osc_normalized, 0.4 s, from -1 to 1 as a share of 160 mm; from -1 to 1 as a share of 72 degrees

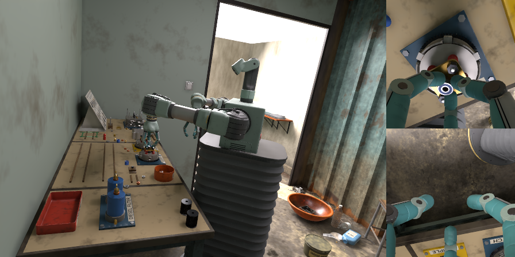R 351 -313 128, 0 0 -100, 17 99 0, 50, tips 0 -33 147, 28 16 147, -28 16 147. L 529 -44 94, -1 1 -100, 58 -82 -1, 14, tips 0 9 145, 15 -8 146, -17 -9 146. Base. Camera -29 1157 550, 24 -94 -24, -95 -28 13

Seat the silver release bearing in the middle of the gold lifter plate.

[0.000, 0.000, 0.000, 0.000, 0.000, 0.000, 0.30, 0.000, 0.000, 0.000, 0.000, 0.000, 0.000, 0.000, 0.000, 0.000, 0.000, 0.000, -0.022, 0.000, 0.000, 0.000, 0.99, 0.000, 0.000, 0.000, 0.000, 0.000, 0.000, 0.000, 0.000, 0.000, 0.000, 0.000, 0.000]
